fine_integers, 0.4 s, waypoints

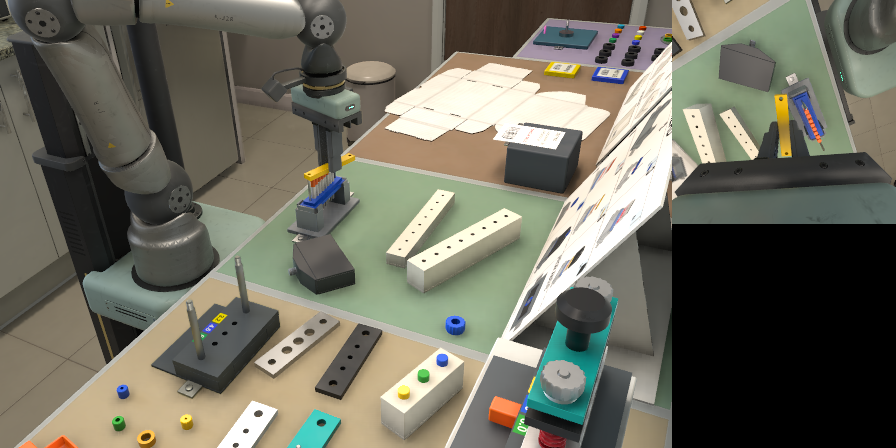R 349 74 136, 1 0 -100, -93 36 -1, 15. Camera 824 -751 623, -42 73 -54, 88 46 -6
34903,7362,13608,-17781,25836,-66,1464

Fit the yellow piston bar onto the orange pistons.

31790,10509,13727,-21292,23093,62,495
